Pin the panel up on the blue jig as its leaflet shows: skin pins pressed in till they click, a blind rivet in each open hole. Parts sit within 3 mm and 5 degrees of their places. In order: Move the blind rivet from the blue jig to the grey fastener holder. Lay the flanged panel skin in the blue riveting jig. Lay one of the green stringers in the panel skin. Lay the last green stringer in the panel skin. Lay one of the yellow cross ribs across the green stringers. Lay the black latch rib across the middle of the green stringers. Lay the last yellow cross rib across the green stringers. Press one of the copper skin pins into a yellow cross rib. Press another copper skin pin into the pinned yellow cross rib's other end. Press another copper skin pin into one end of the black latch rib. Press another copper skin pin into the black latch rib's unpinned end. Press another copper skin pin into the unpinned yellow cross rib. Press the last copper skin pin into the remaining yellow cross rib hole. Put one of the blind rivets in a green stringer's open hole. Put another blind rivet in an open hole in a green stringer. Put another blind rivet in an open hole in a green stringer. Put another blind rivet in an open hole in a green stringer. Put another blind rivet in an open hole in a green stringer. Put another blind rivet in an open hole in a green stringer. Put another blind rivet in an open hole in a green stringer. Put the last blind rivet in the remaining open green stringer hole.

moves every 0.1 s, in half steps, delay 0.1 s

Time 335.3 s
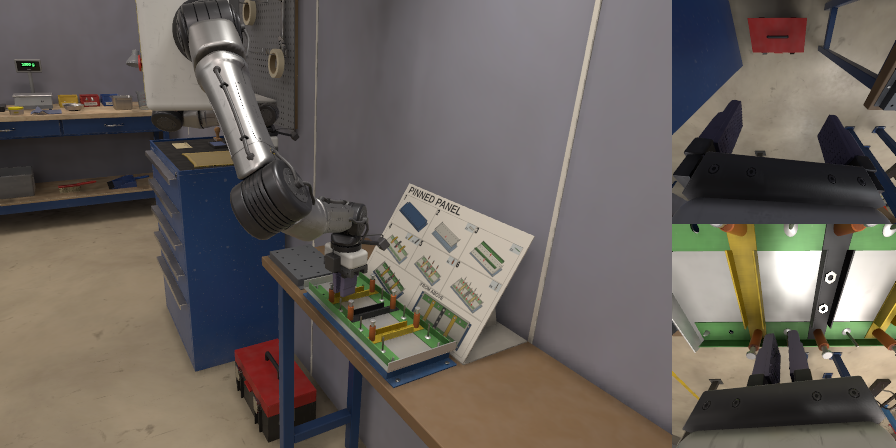C520 R509627504501600499564499423014e476551435 L445597667500600500531500405094e363552665

R517464583487476489500
R518478595487472485500
R520490591487472483500
R519498585487470483500e537530581
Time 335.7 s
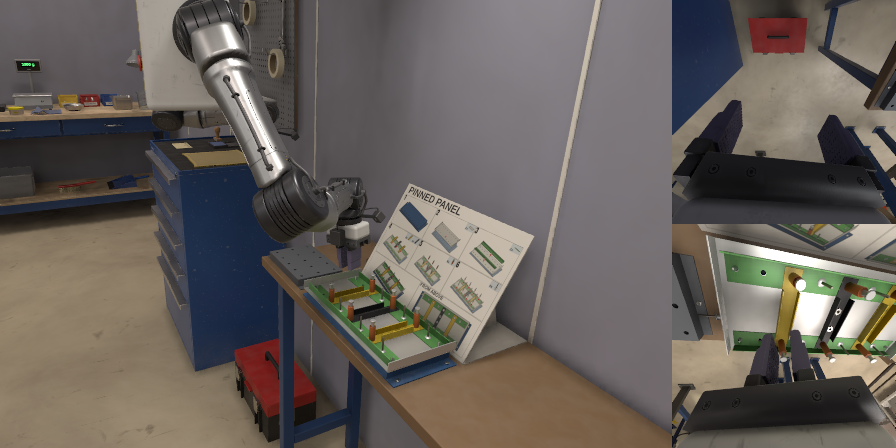C520 R513620521511599491576486436018e483557447 L445597667500600500531500405094e363552665

R519502585488470483500e535522579
R519504585488470483500
R517510585490470481500
R519518587492470481500
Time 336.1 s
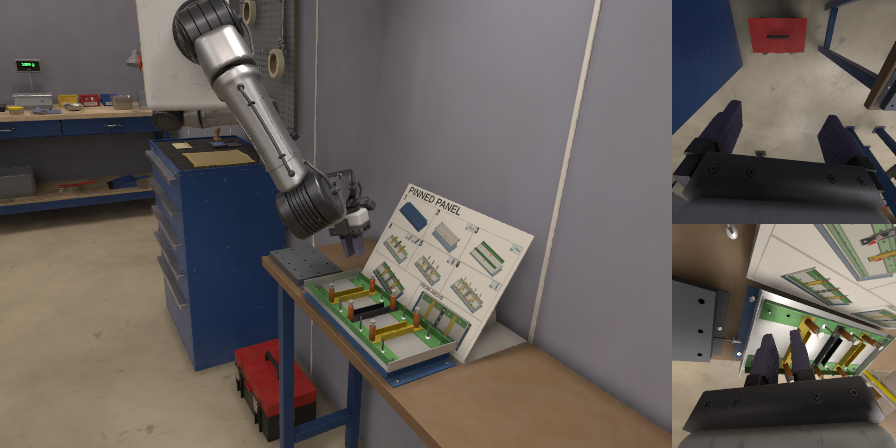C520 R517620540527595486585470457018e490563465 L445597667500600500531500405094e363552665

R520524589492470481500
R519530585494474480500
R515534577497478484500
R509530553497486490500
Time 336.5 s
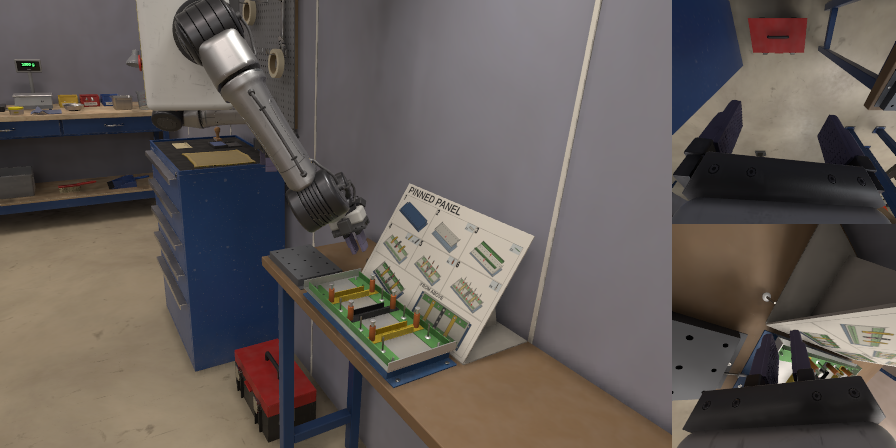C520 R522626559543590489587456477018e493566483 L445597667500600500531500405094e363552665

R507520532499492494500
R503510512
hold
hold
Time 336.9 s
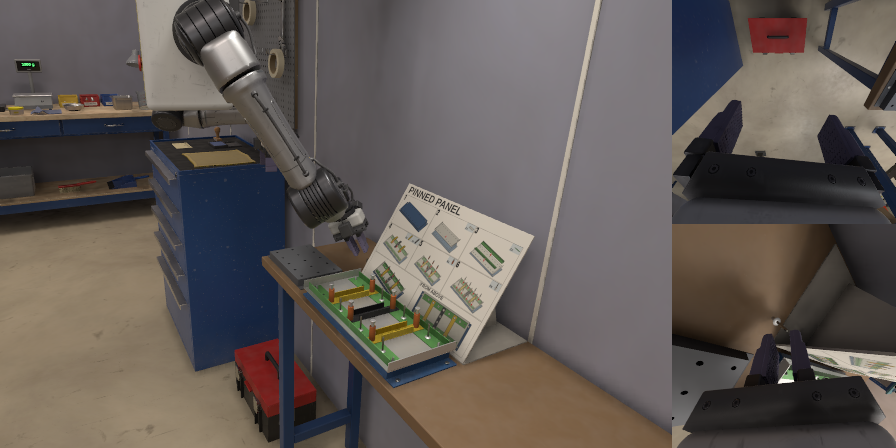C520 R523630565547588490586452482018e493567491 L445597667500600500531500405094e363552665

hold
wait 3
R504508506
R511516511
R519528512
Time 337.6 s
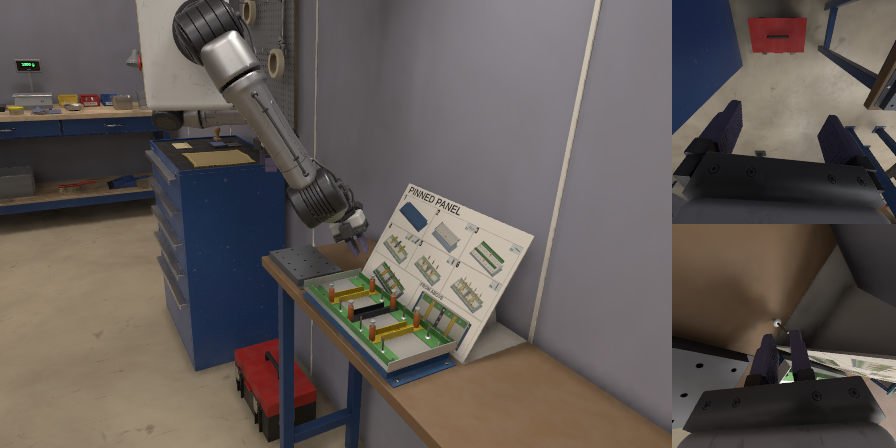C520 R523631566547588491586452482018e493568492 L445597667500600500531500405094e363552665

R523536508
R518532502
R512522499
R506512499
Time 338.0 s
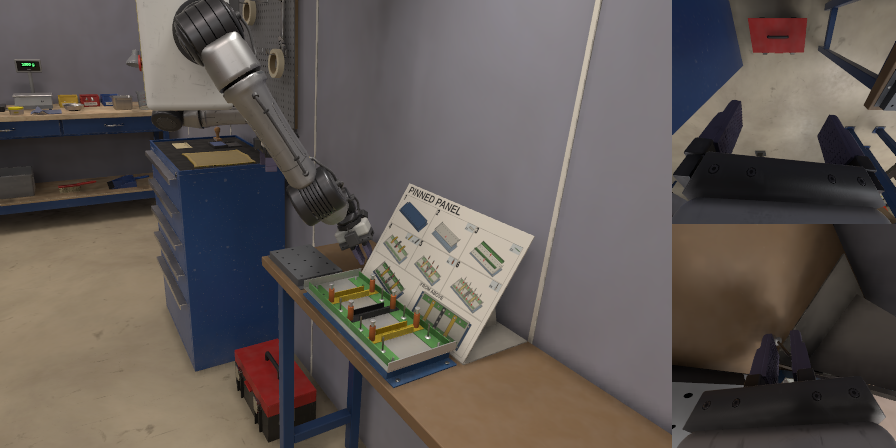C520 R528638567547588490586452482018e492568496 L445597667500600500531500405094e363552665

hold
hold
R500500500500498500482
hold
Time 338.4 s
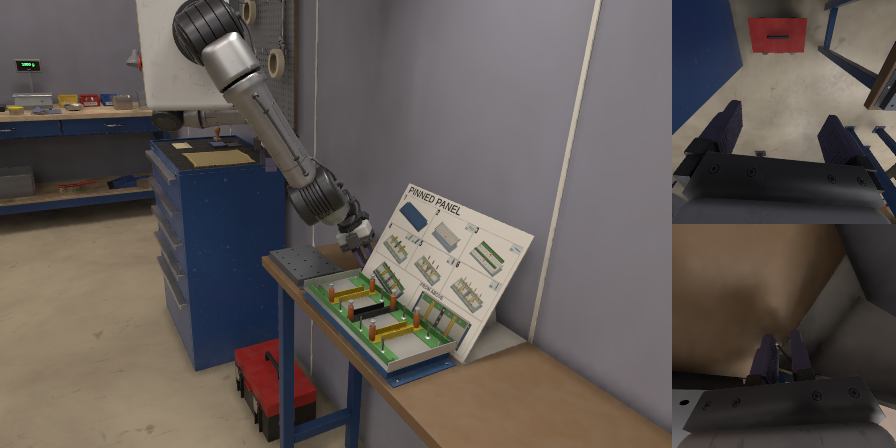C520 R528639567547588491586452482018e492568497 L445597667500600500531500405094e363552665

hold
hold
hold
hold
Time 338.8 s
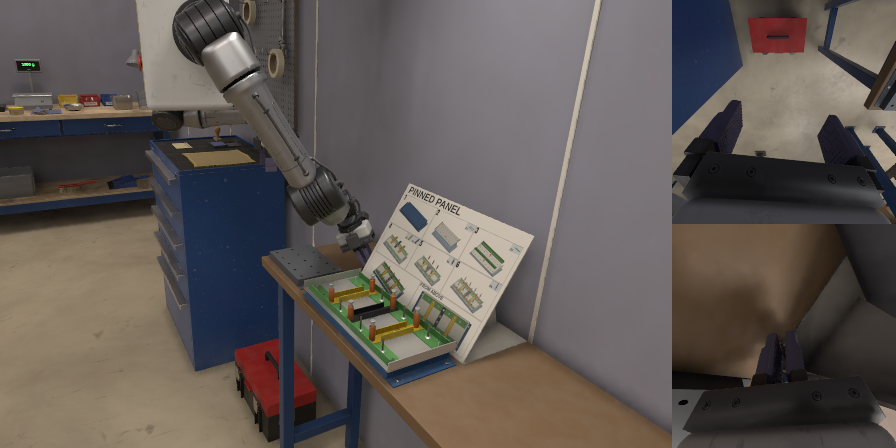C520 R528639567547588491586452483004e492568497 L445597667500600500531500405094e363552665

hold
hold
R500486500e510494495
R500470500e515492489
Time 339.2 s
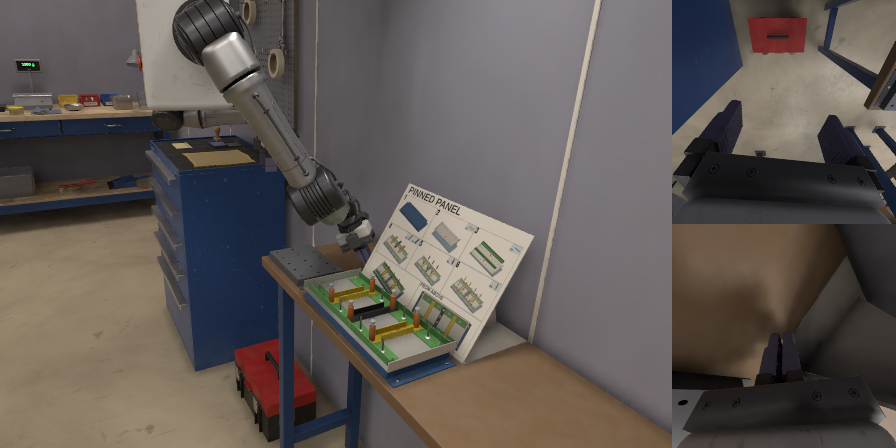C520 R528639567547588491586452483003e492568497 L445597667500600500531500405094e363552665

R500446498500502504500e518488480
R498422496501502508500
R493406493503500512500
R483404485504500518500
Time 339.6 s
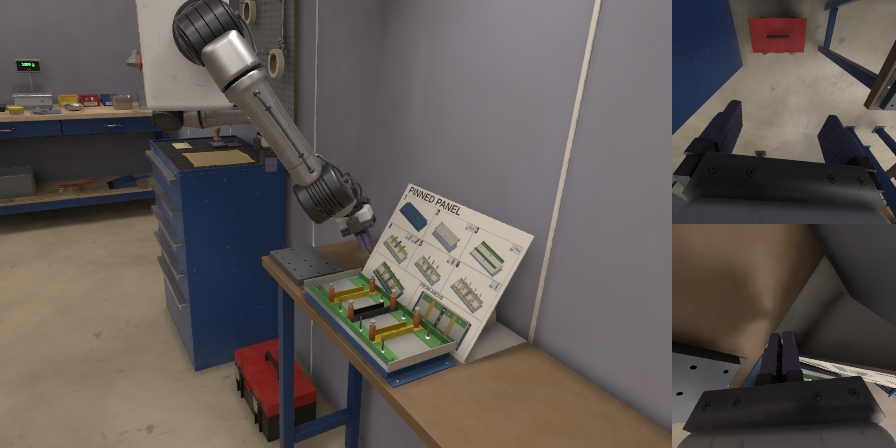C520 R527625567543590492588456482003e496565493 L445597667500600500531500405094e363552665

R470418473504500522500
R459438461504500522500
R449466444504500522500
R446490430504500522500
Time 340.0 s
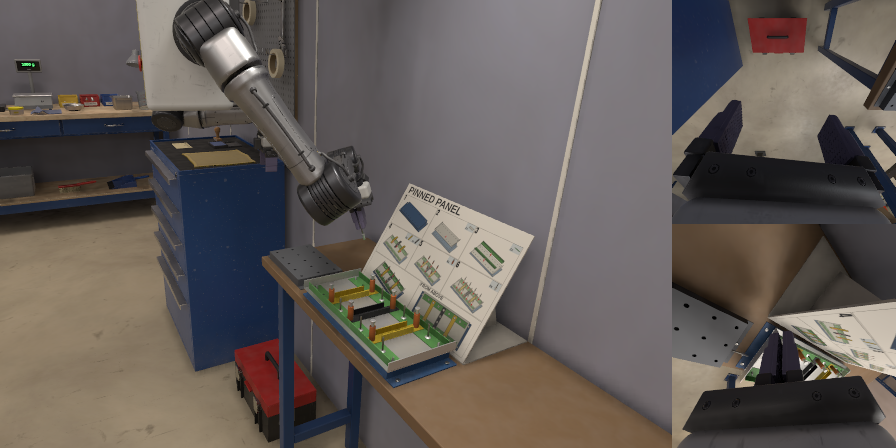C520 R520608560529596495594470481003e499562483 L445597667500600500531500405094e363552665

R470502426502500522500e490484425
R500506432502500520500
R525526442504500520500
R532552449504500520500
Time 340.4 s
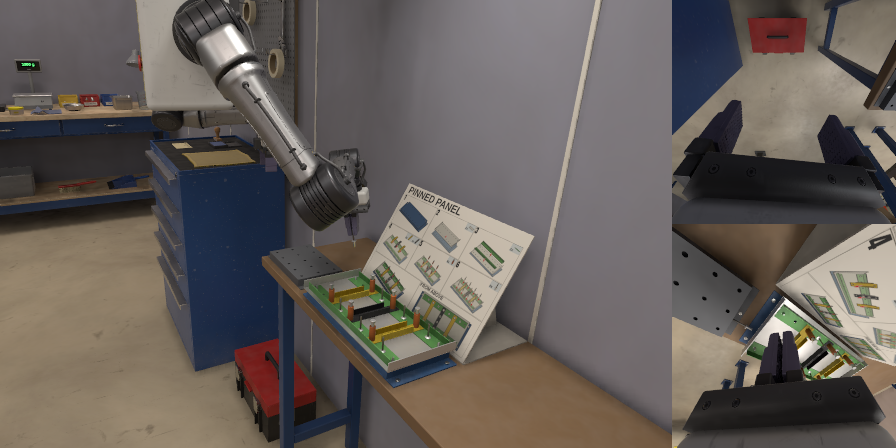C520 R516609545514599497597486481003e496559467 L445597667500600500531500405094e363552665

R530568457504500518500
R525570468503500514500
R516556479503500510500
R509534489503500506500
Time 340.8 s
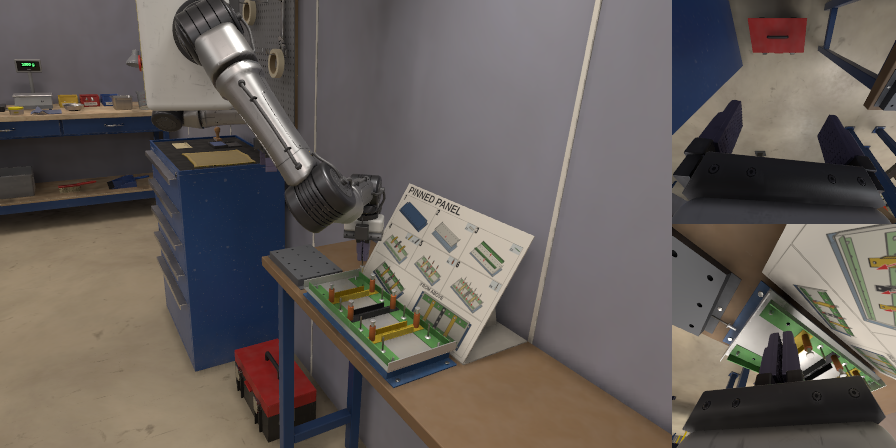C520 R522623536501600499598499480003e495558462 L445597667500600500531500405094e363552665

R506514496
R502504498
hold
hold
hold
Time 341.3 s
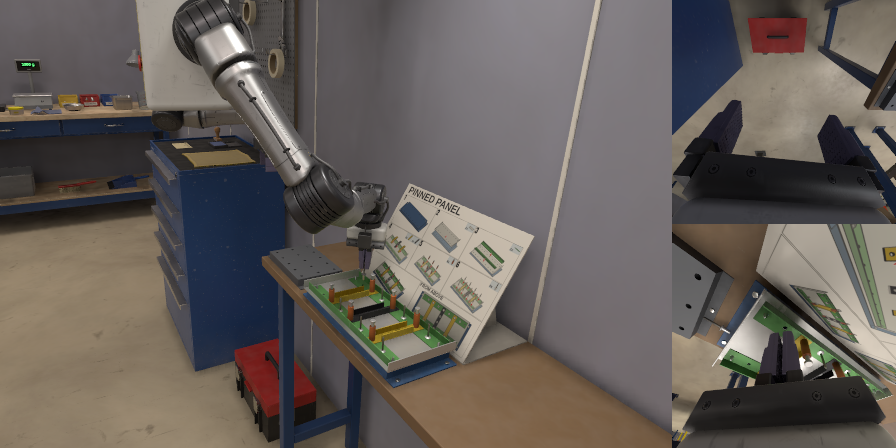C520 R523626535500600500598500480003e494558462 L445597667500600500531500405094e363552665

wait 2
R500504500
R500508500
R498514500
R498516500
R500516500
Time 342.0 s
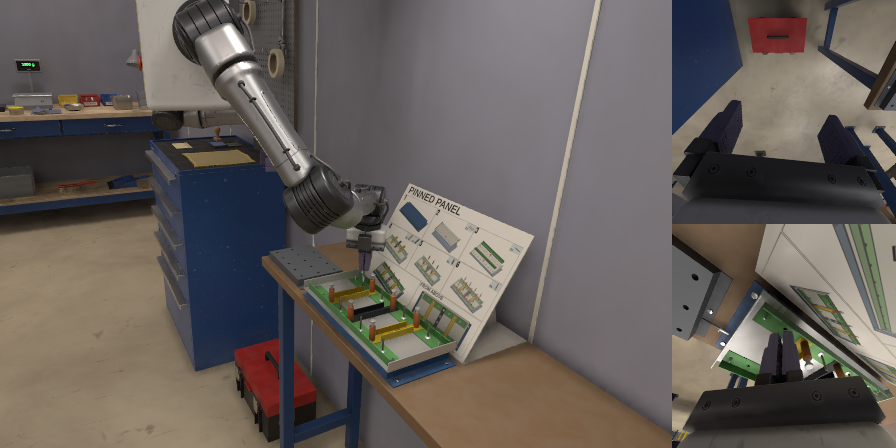C520 R523628535500600500598500480003e494559462 L445597667500600500531500405094e363552665

R500514500
R500512500
R500508500
hold
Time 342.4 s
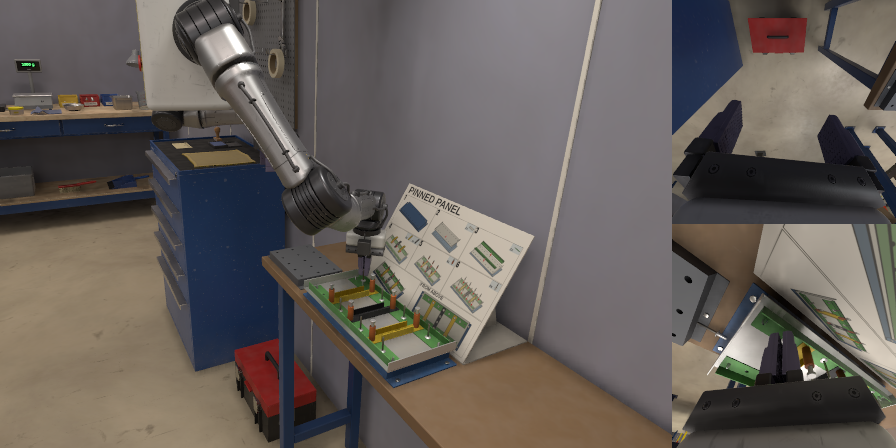C520 R523631535500600500598500480003e493560463 L445597667500600500531500405094e363552665

R500502498
hold
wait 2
R498506500
R498512500
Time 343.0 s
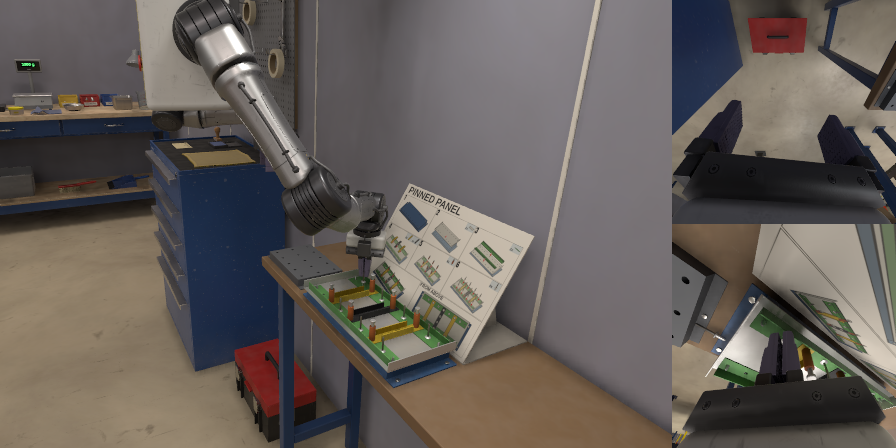C520 R523632535500600501598500480003e493560463 L445597667500600500531500405094e363552665

R498512500
R498508500
R498506500
R500504500500500500511
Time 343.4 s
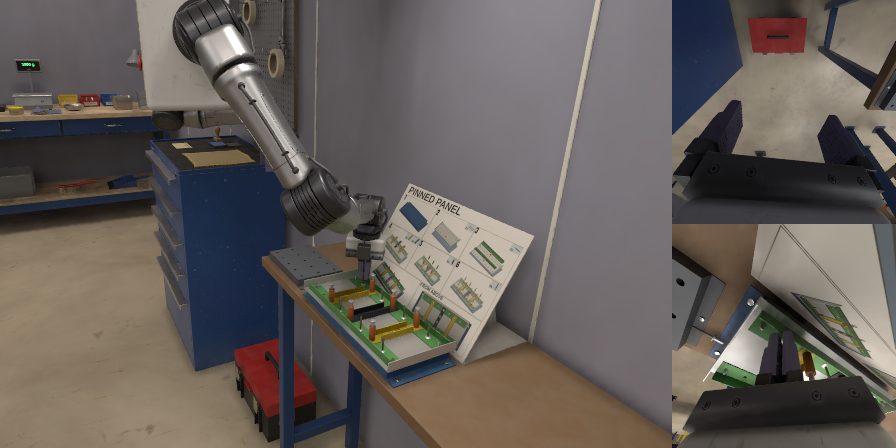C520 R523634535500600500598500480003e493561464 L445597667500600500531500405094e363552665

hold
R500500498
hold
hold
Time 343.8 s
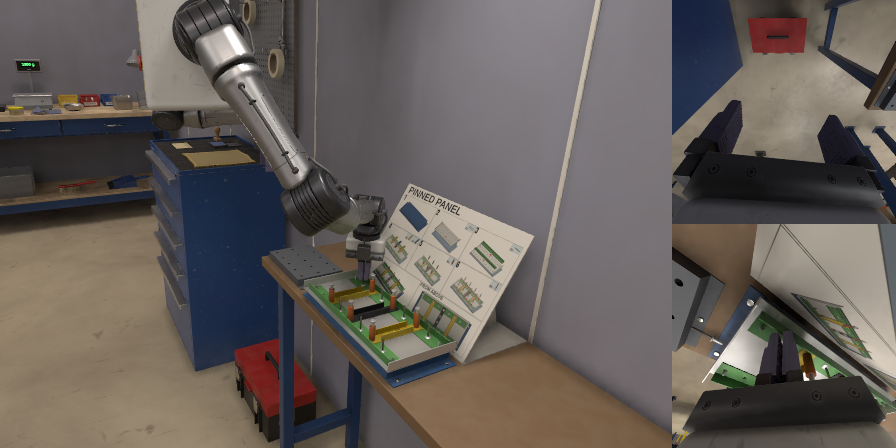C520 R523634535500600500598500480006e493561464 L445597667500600500531500405094e363552665

hold
R500500502
hold
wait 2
R500488500
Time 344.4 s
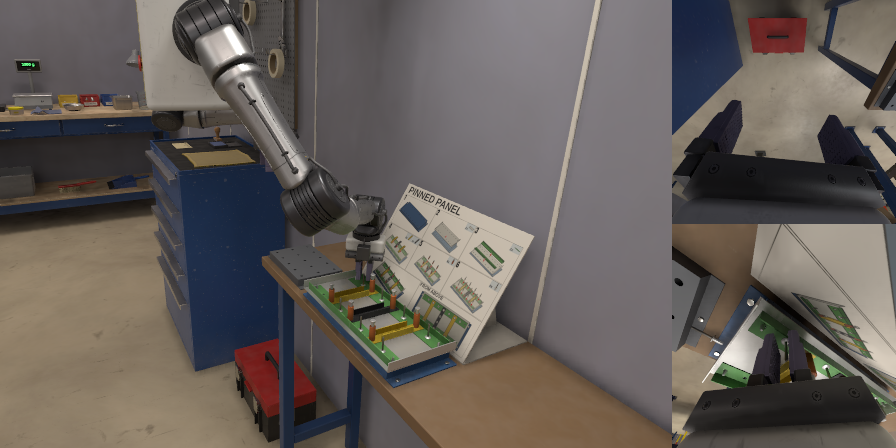C520 R523634535500600500598500480014e493561464 L445597667500600500531500405094e363552665

R498476500
R494474503
R488476503
R484484505500504500500
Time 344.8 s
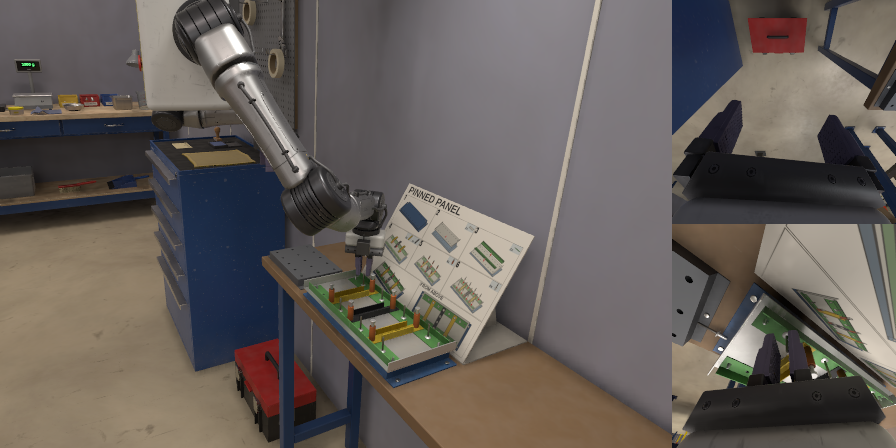C520 R522630535500600501598500480014e493560463 L445597667500600500531500405094e363552665

R484490503498510500500
R482494506500518502500
R483496508500524500506
R482498506500530500500
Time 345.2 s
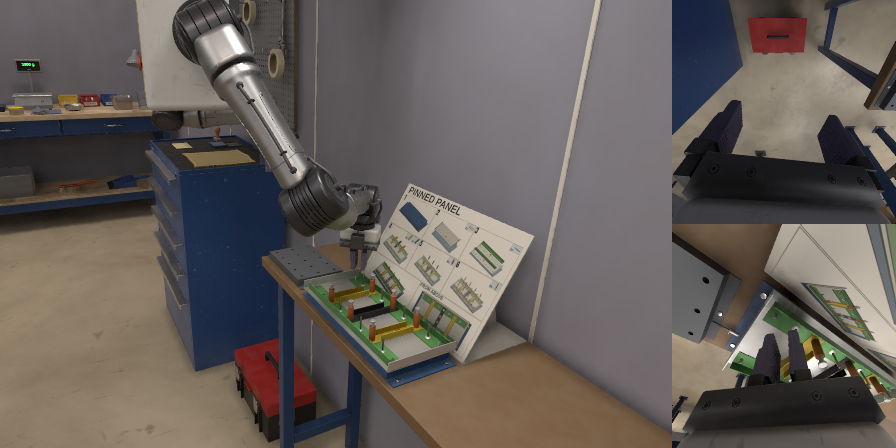C520 R519628536500600500596500473014e492561462 L445597667500600500531500405094e363552665

R482498506500536500500
R482498506500538500500
R481498508500536500500
R482498506500536500500
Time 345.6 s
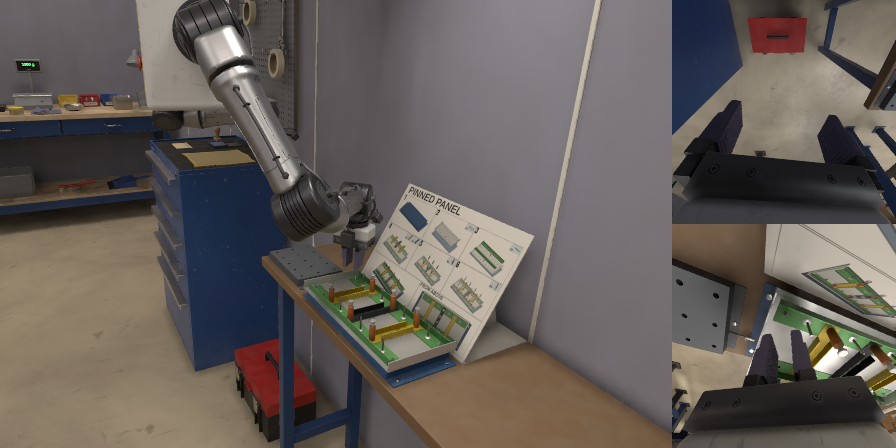C520 R515627538500600500586500449020e488564462 L445597667500600500531500405094e363552665

R484500505500536500500
R484500505500536500500
R486500505500538500500
R484500505500538500500e484510503
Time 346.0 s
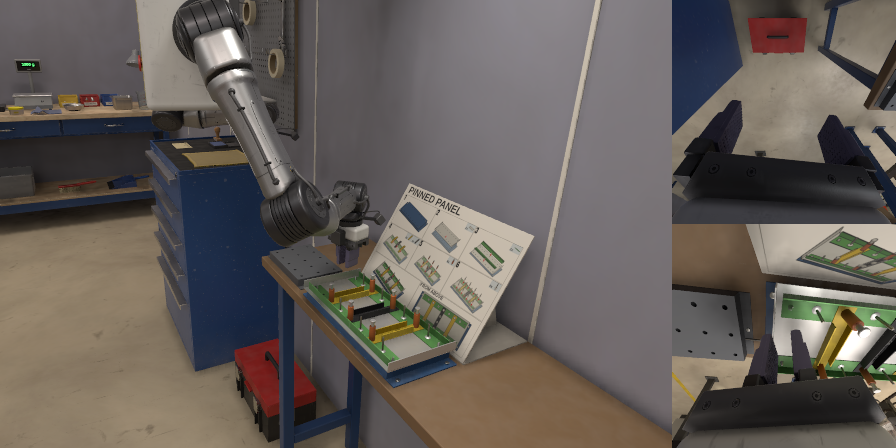C520 R511627539500600500569500427020e483567463 L445597667500600500531500405094e363552665

R486500503500536500500e484510503
R486500503500536500500
R484502505500536500500
R486502505500536500500
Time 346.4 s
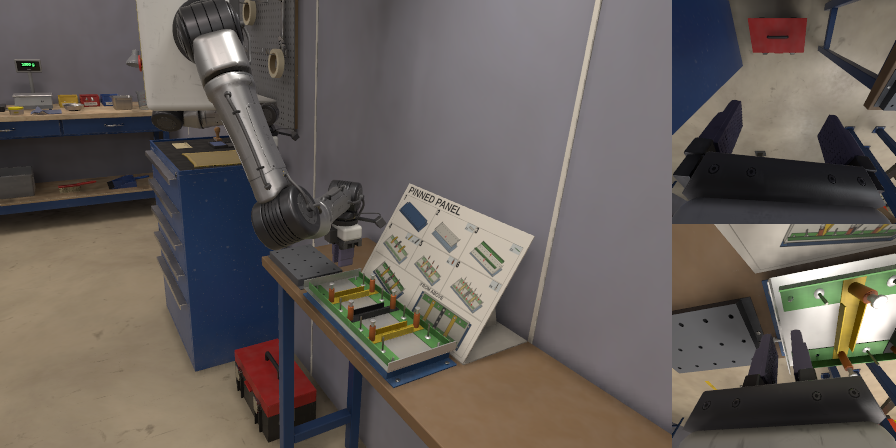C520 R508627540500600500545500411020e478569464 L445597667500600500531500405094e363552665

R486502503500536500500
R486502503498536500500
R486502505500536500500
R486502505500538500500
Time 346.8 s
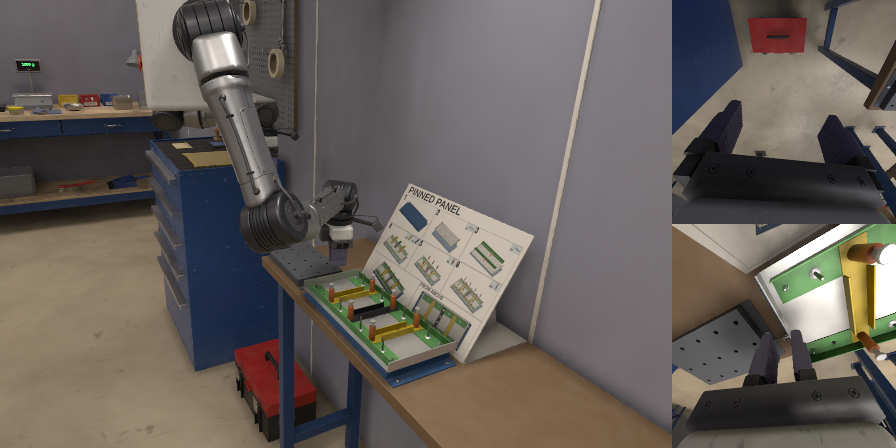C520 R505627541500600500519500402020e473573466 L445597667500600500531500405094e363552665

R486502505500538500500
R486502505500536500500
R486502505500536500500
R486504505500536500500
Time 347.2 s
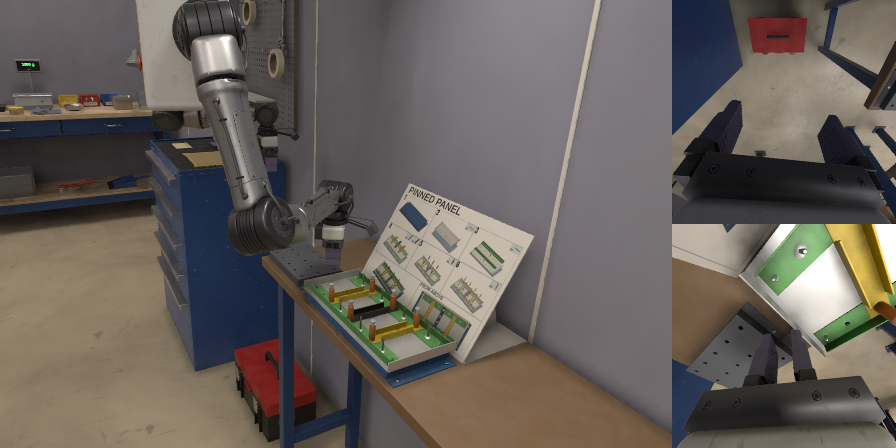C520 R502628542500600500491500400020e466576469 L445597667500600500531500405094e363552665

R486506503500536500500
R486506503500536500500
R486504505500536500500
R486504505500536500500e473508512
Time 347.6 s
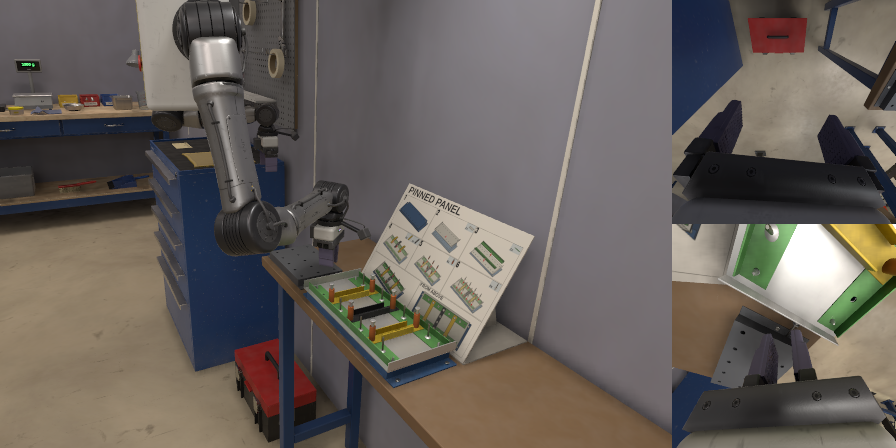C520 R499629543500600500464500407020e459578471 L445597667500600500531500405094e363552665

R484506505500536500500e473508512
R484508505500538500500e469508515
R484508505498538500500
R484508505498536500500
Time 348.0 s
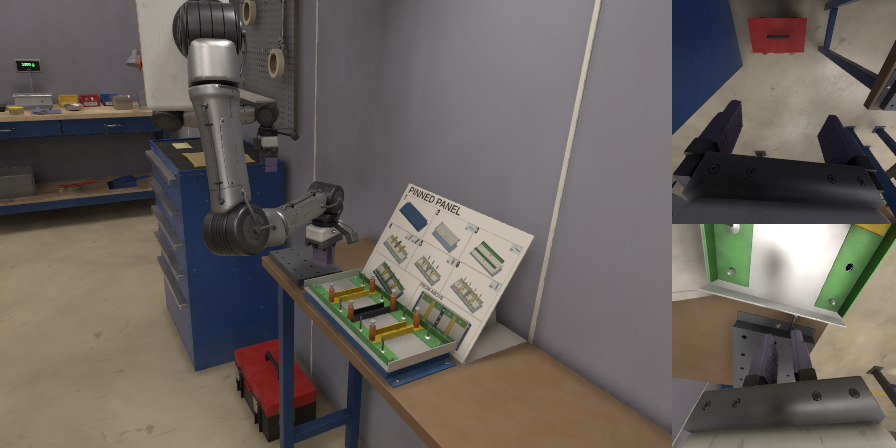C520 R496630544500600500439500421020e453580474 L445597667500600500531500405094e363552665

R484510505500536500500
R484510503500534498500
R484510503500530498500
R488508505500520500500
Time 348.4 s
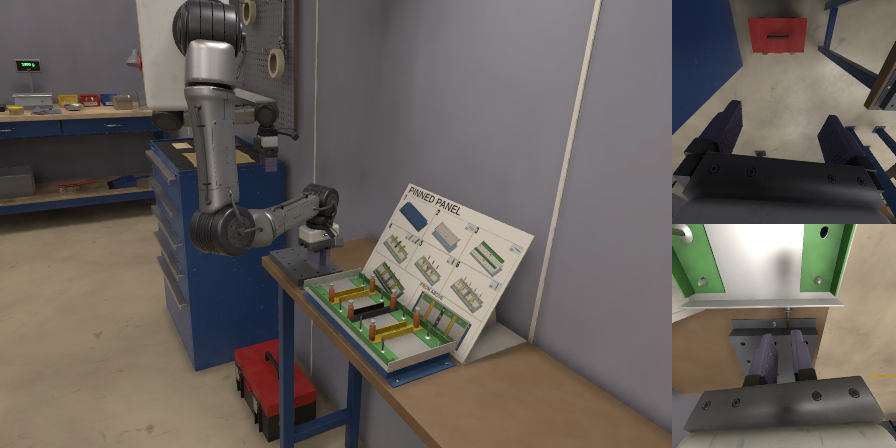C520 R492632545500600500420500440020e445582478 L445597667500600500531500405094e363552665

R494506503500512500500
R498502502500506500500
hold
hold
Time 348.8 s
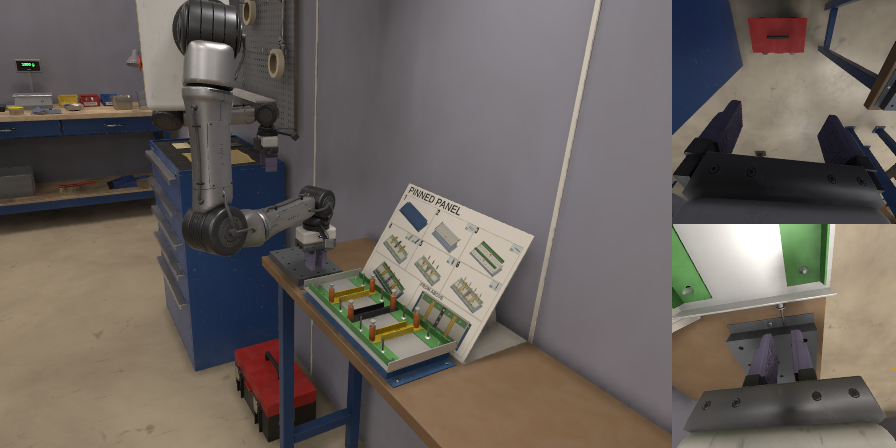C520 R491633546500600500413500450020e442582481 L445597667500600500531500405094e363552665

hold
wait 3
R505508492
R509516483
R510522481
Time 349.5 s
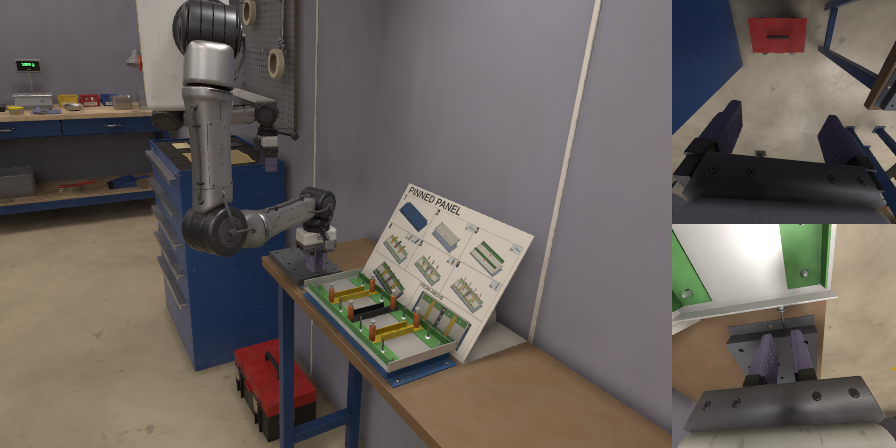C520 R491635545500600500414500450020e442582480 L445597667500600500531500405094e363552665

R509526485
R507528489
R503528492
R502528496
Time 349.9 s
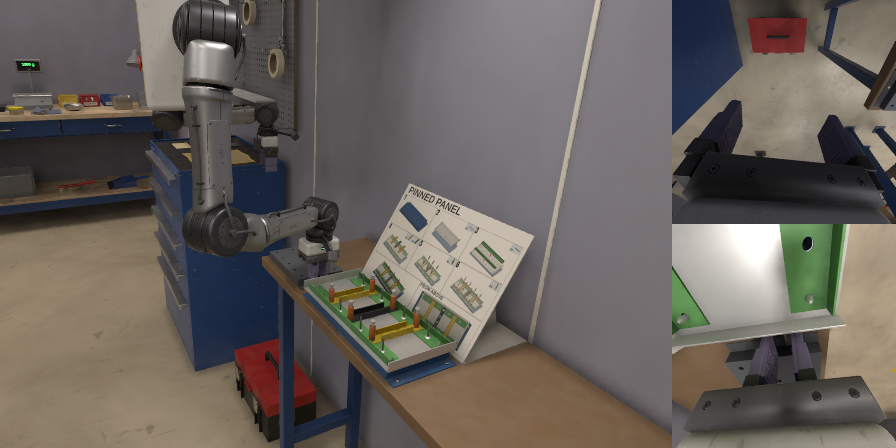C520 R493640541500600500414500450020e442582479 L445597667500600500531500405094e363552665

R500524500e506500499
R500520500
R502514500
R500508500
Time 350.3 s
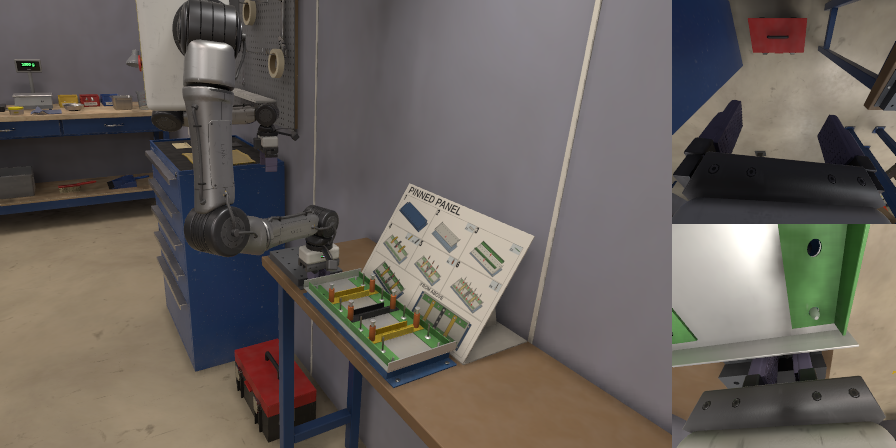C520 R493645541500600500414499450020e443582479 L445597667500600500531500405094e363552665

hold
R500504500500500500481
hold
hold
hold
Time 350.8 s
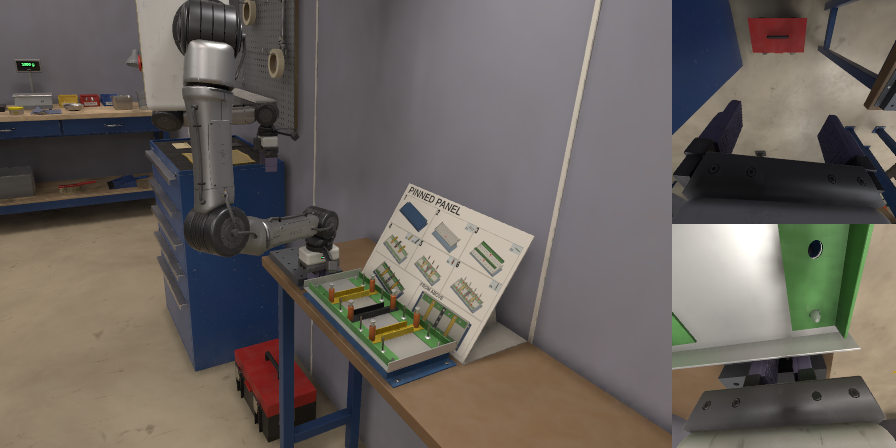C520 R493646541500600500414500450015e443582479 L445597667500600500531500405094e363552665

hold
hold
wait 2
R500488500
R500472502
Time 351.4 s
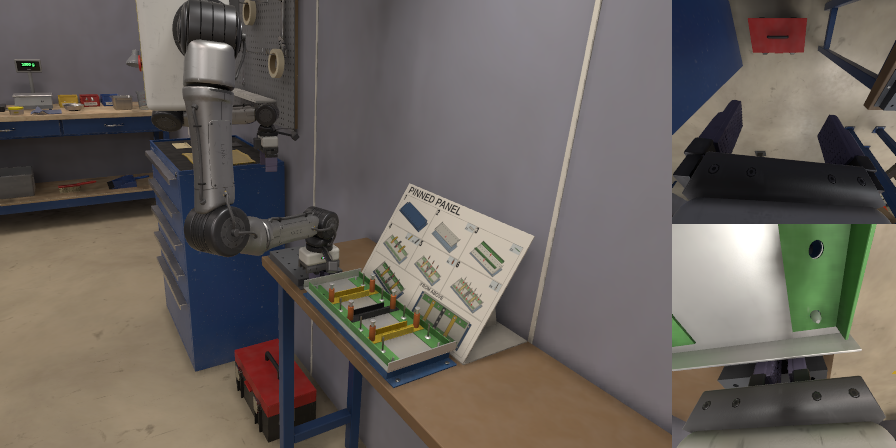C520 R493646541500600500414500450012e443582479 L445597667500600500531500405094e363552665

R503458506
R503452514
R504462524500492500500
R505478530500482500500
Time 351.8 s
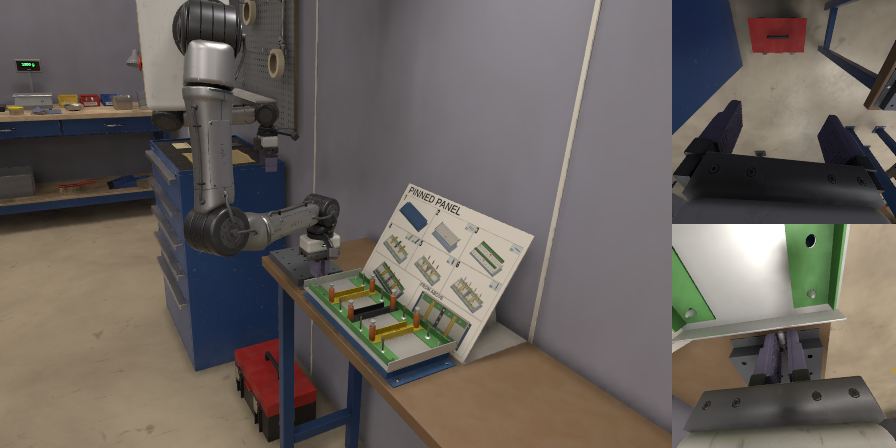C520 R494637543500600500414500449012e443582479 L445597667500600500531500405094e363552665

R507490534500472500500
R507496538500466500500
R507498540500464500500e540498517
R507500540502464500500e542498516
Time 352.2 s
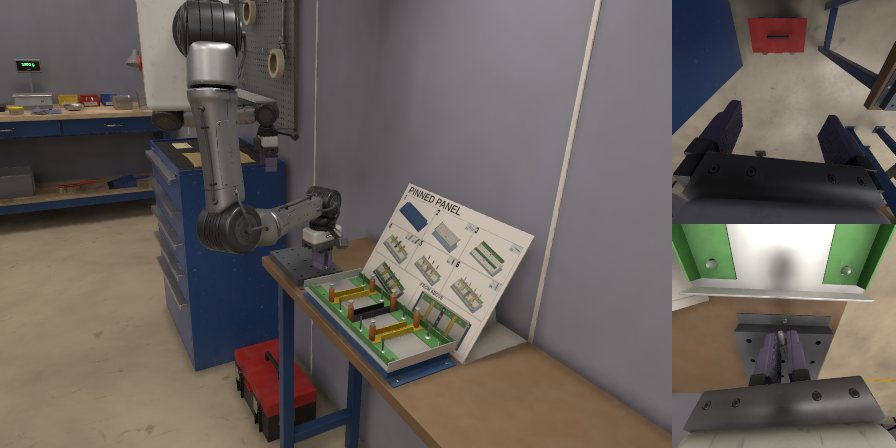C520 R495634551500600500427500431012e449582483 L445597667500600500531500405094e363552665

R507504538502464500500
R505508536500468500500
R505508530500478500500
R504506520500488500500
